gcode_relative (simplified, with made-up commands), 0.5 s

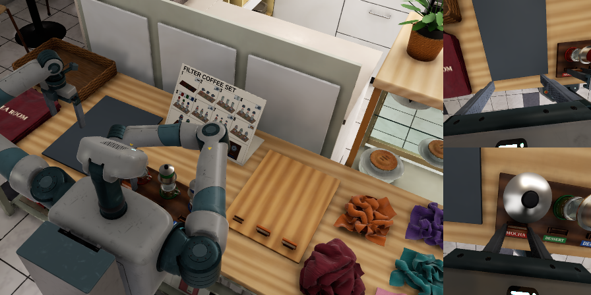R 372 254 61, 0 -1 -100, -5 -100 1, 55. L 422 543 236, 0 0 -100, 0 -100 0, 128. Base. Camera -389 -498 1381, 62 29 -73, 46 -89 3

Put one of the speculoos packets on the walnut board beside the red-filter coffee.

T1 G91 G1 X0.5 Y0.4 Z-8.9 A0.0 B0.0 C0.0 S52.4
